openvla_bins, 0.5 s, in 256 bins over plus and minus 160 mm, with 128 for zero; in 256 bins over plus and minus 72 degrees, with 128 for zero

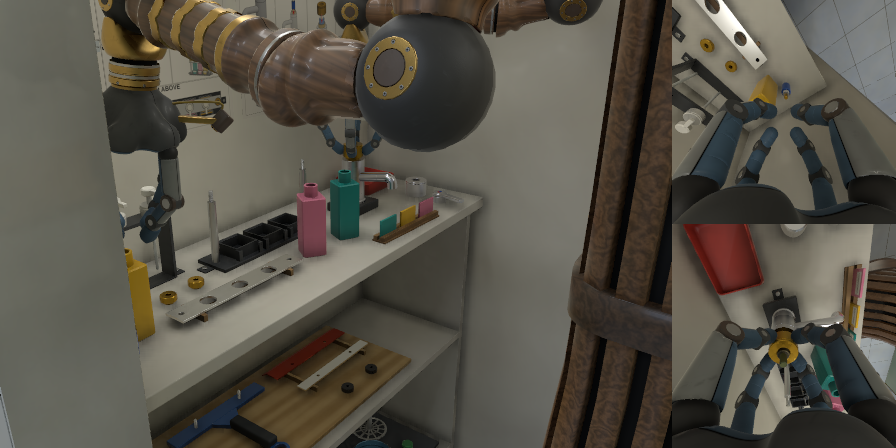R 38 -168 1401, 1 93 37, -11 37 -92, 34, tips 0 -27 177, 26 1 178, -1 27 177, -28 0 178. L -268 -1 846, -12 93 34, 87 27 -42, 35, tips 0 27 179, 27 0 179, 0 -27 179, -27 0 179. Base. Camera 1354, -1 -93 -37

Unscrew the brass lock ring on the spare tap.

128 128 128 128 132 130 47 128 103 143 164 129 153 128 163 152 93 127 153 128 128 128 128 128 128 45 128 128 128 128 128 128 128 128 128 128 128 128 128 128 128
